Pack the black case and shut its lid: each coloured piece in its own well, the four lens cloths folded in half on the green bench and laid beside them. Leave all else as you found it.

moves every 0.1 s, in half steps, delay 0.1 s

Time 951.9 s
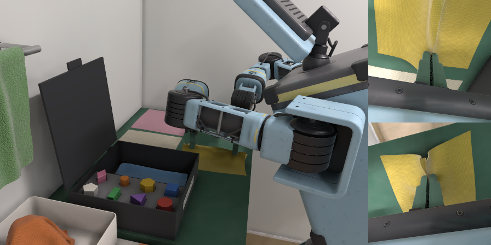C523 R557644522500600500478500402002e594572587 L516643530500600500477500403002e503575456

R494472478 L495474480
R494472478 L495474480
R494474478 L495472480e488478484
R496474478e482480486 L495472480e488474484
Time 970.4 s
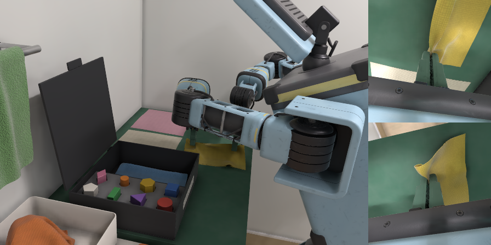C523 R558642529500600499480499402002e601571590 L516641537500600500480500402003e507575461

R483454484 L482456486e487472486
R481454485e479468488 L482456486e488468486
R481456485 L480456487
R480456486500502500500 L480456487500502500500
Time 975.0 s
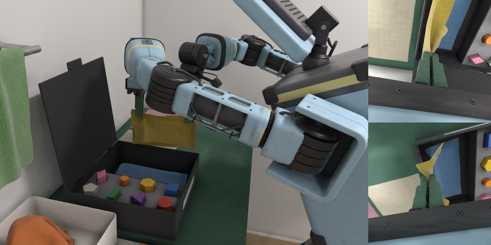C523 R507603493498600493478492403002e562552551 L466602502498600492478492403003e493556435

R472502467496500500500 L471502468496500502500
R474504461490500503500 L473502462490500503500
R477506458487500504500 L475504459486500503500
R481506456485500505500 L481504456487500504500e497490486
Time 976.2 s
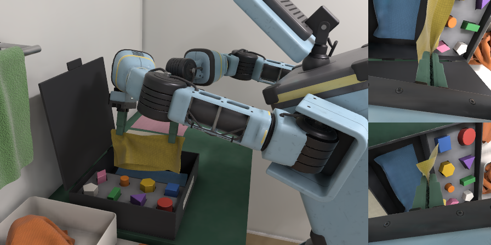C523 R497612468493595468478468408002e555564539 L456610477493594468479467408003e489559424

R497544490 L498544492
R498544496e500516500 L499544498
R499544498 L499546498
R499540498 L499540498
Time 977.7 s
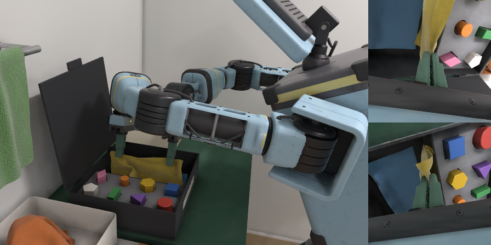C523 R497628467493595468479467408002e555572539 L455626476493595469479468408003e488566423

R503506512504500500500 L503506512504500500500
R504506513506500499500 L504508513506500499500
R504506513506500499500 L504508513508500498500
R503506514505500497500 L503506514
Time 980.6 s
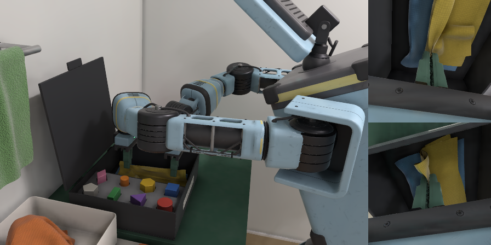C523 R501648484499600497478497402002e555576538 L460647493500600497477497403003e489579425

R503512514506500499500 L503510516
R504510512 L504508512504500498500
hold
hold
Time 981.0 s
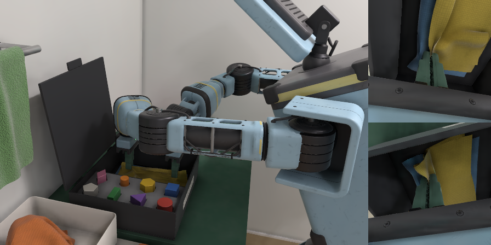C523 R501650487500600500478500402002e555576539 L460649496500600500477500403003e489580427

R500500500 L500500500
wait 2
R501500502 L501500502
R500500504 L500500504
R501500506 L501500506
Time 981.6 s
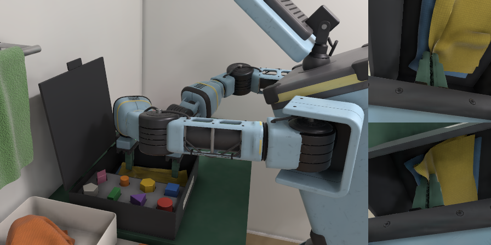C523 R501650488500600500478500402002e555576539 L460649497500600500477501403003e489581427

R501498506 L501500506
R501498506 L501500506
R501500506 L501500506
R503500505
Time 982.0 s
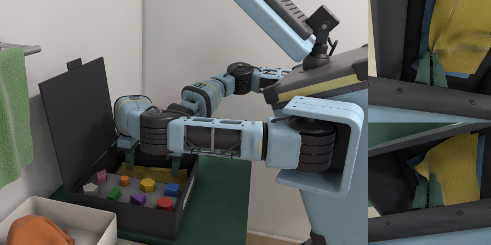C523 R502650489500600500478500402002e555576540 L461649498500600500477501403003e490581428

R502500504 L502500504
hold
hold
hold
R501500502499502498514 L501498502498498501514
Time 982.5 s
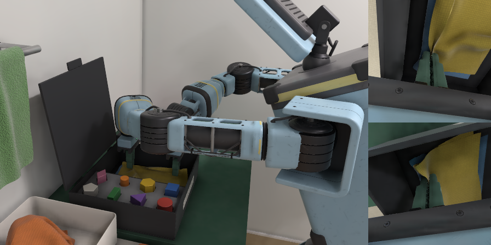C523 R502650490500600500478500402002e555576541 L461649499500600500477501403003e490581429

R502498504499502498518 L500496504499498503518
R501494506 L501494506
R501490506 L501490506
R503486505 L502486504
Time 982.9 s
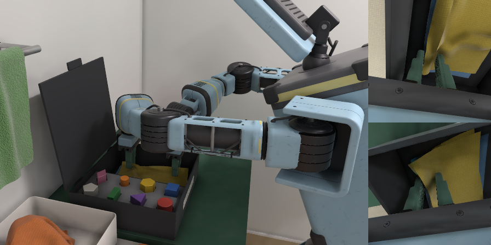C523 R502649491500600500477500403020e556575542 L461648500499600500478500402021e490580430

R502482504 L501482502
R499480503 L501480502
R499478503 L499478503
R501472502 L499474503
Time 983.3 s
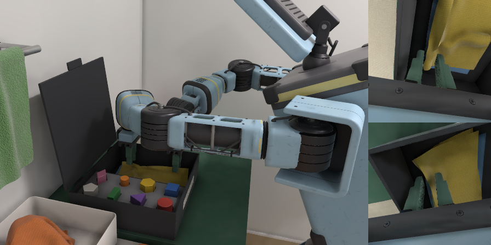C523 R502645491500600500477500403020e556573543 L461643500499600500478500402021e490578430

R500468500 L500468500
R502460499 L500458500
R500452500 L500452500e498472496
R500448500 L500448500e499468498
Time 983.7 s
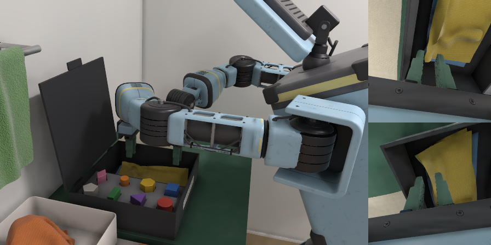C523 R502636491500600500477500403020e557568544 L461635500499600500478500402021e489574429

R500450500 L500450500e500470500
R500454500 L500454500
R500464500 L500466500
R500480500 L498480501
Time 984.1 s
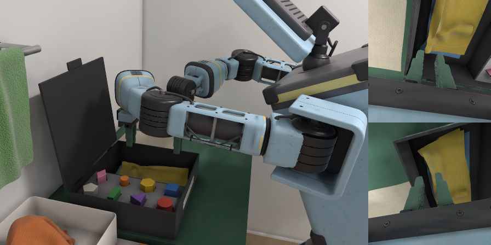C523 R502627491500600500477500403020e557563544 L461625500499600500478500402021e489568429

hold
hold
R500500509500500500480
R503498519e506492513
R504498531e511490522
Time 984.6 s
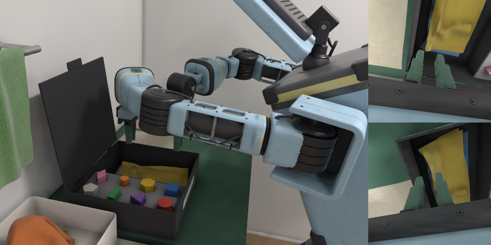C523 R502626493500600500477500403008e558562545 L461625500499600500478500402021e489568429

R506498539
R507500546
R508498547 L500498500
R508502547
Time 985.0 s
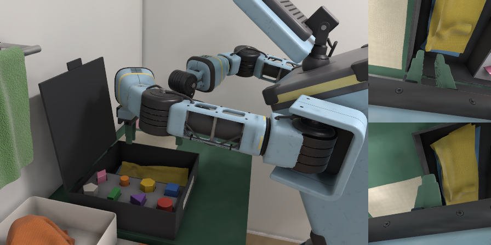C523 R503625501500600500477500403000e561561552 L461625500499600500478500402021e489568429

R505504547502498499500
R502508546
R500512545
R497518544
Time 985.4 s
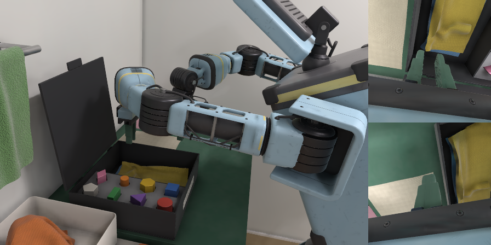C523 R504626511501600500478500402000e564563558 L461624500499600500478500402021e489568429

R494522543
R494524543
R493524541
R493524541
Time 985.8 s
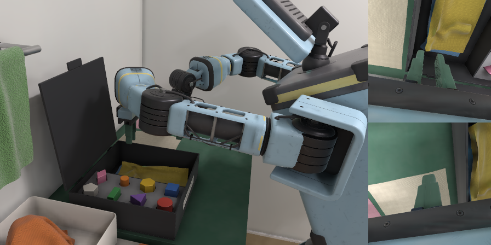C523 R503631520501600500478500402000e566566562 L461624500499600500478500402021e489568429

R493524541
R493524541
R493526539
R489528537
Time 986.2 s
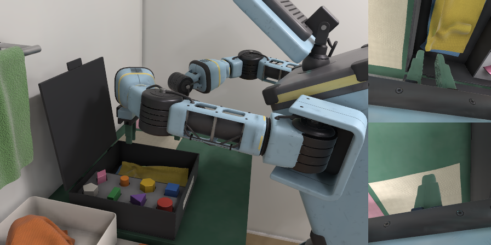C523 R502636529501600500478500402000e568569564 L461624500499600500478500402021e489568429

R486528536
R485530532501500502500
R481532529
R480532528
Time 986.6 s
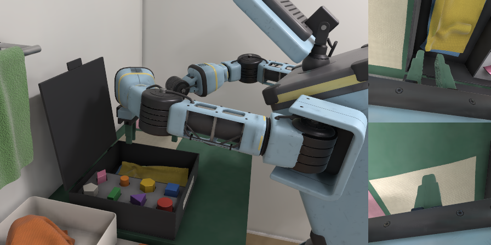C523 R499643536500600500478500402000e568573564 L461624500499600500478500402021e489568429

R478534524
R481534520
R486530516
R493524508
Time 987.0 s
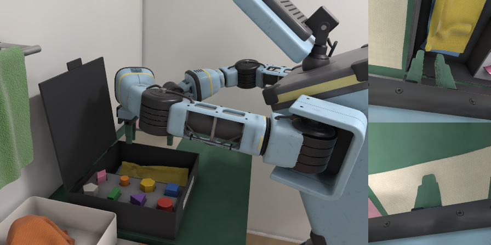C523 R494650541500600500478500402000e566578561 L461624500499600500478500402021e489568429

R496520502
hold
hold
hold
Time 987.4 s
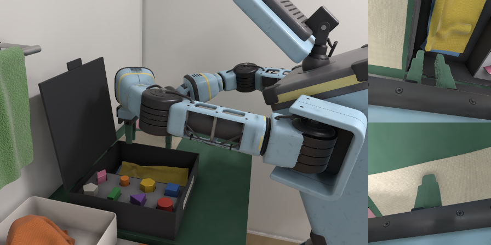C523 R494653542500600500478501402000e565580561 L461624500499600500478500402021e489568429

R500500500
hold
R500502500
R500504500
R500506500
hold
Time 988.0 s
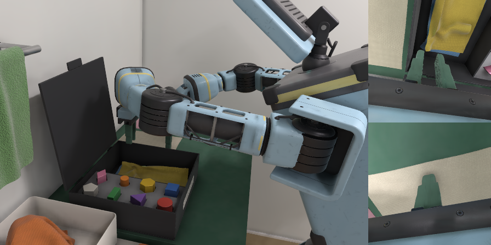C523 R494654542500600500478500402000e565580561 L461624500499600500478500402021e489568429

R500504500
R500506500
hold
R500504500
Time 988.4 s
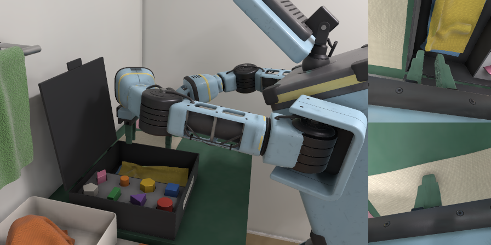C523 R494655542500600500478500402000e565581560 L461624500499600500478500402021e489568429

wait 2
R504504500
R512504497
R522504494
R531506491
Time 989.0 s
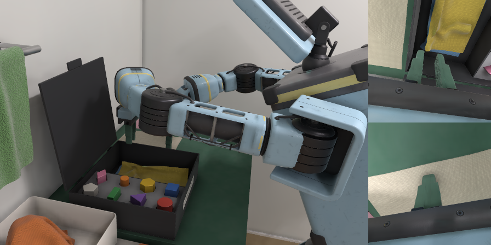C523 R495655541500600501478500402000e567580562 L461625500499600500478500402021e489568429

R538506490
R539506490
R542506490
R542506490
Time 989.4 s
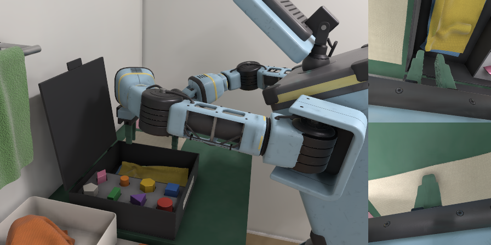C523 R502655539499600501478500402000e571579568 L461624500499600500478500402021e489568429

R544506490
R543506488
R543506488
R543506488
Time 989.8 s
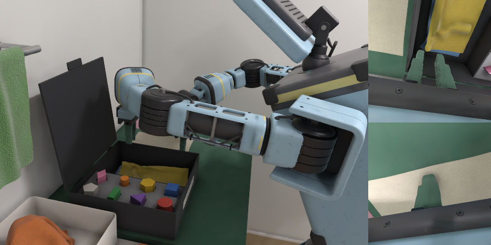C523 R510655537499600501478500402000e575578573 L461624500499600500478500402021e489568429

R544506490499502498500
R544506490
R542506490
R541506489
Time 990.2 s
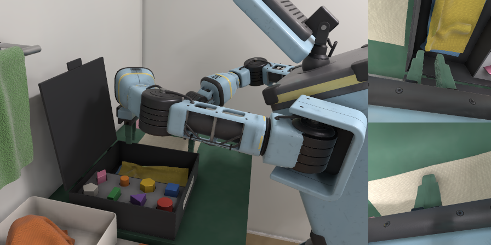C523 R518655535499600500477500403000e580577577 L461624500499600500478500402021e489568429

R543506488
R543506488
R544506490
R544506490
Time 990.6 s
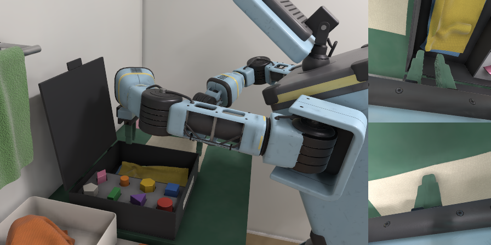C523 R526655533499600500477500403000e583576580 L461624500499600500478500402021e489568429

R544506490
R543506488
R543506488
R543506488
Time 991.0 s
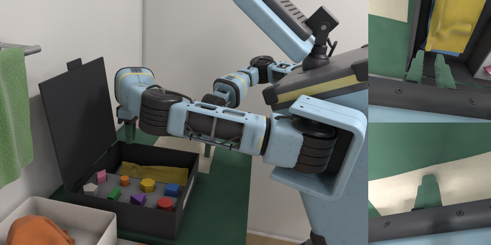C523 R534655531499600500477500403000e587576583 L461624500499600500478500402021e489568429

R546506489
R546506489
R543506488
R543506488
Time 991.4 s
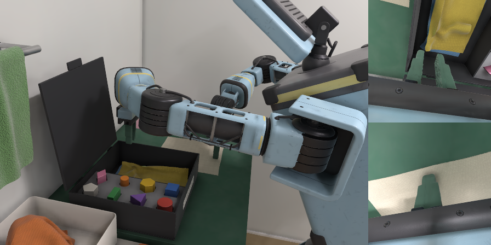C523 R543655529499600500477500403000e591576585 L461624500499600500478500402021e489568429

R544506490
R544506490
R544506490
R545506487
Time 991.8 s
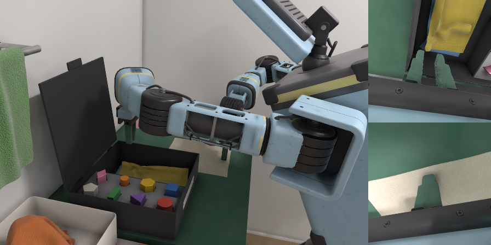C523 R551655527499600500477500403000e594577587 L461624500499600500478500402021e489568429

R543506488
R539506490
R534506492
R526506494
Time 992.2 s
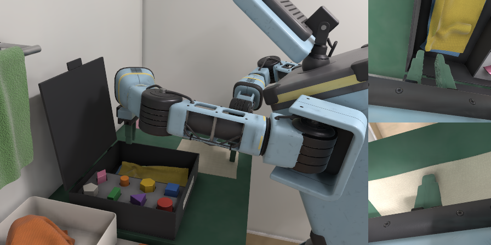C523 R558654525499600500477500403000e596577588 L461624500499600500478500402021e489568429

R518506496
hold
hold
hold
